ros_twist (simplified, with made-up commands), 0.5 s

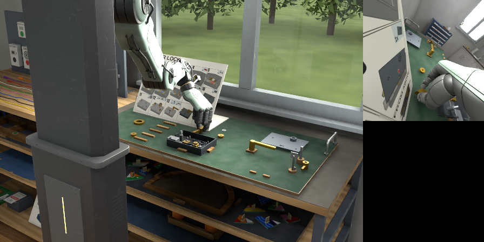R 662 93 40, 0 -1 -100, -28 -96 0, 1, tips 19 42 148, 21 72 150, 8 52 83, -13 48 73. Base. Camera -800 -758 735, 78 51 -37, 55 -83 1

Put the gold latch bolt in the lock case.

twist: {linear: {x: -0.001, y: 0.000, z: 0.033}, angular: {x: 0.00, y: 0.00, z: 0.00}}
gripper: {position: 0.000}
thumb: {thumb_x: 0.000, thumb_y: -0.001, thumb_z: 0.002}
index: {index_x: 0.000, index_y: 0.000, index_z: 0.000}
middle: {middle_x: 0.000, middle_y: 0.001, middle_z: -0.009}
ring: {ring_x: 0.000, ring_y: 0.003, ring_z: -0.008}
cmd_vel: {linear: {x: 0.000, y: 0.000}, angular: {z: 0.000}}
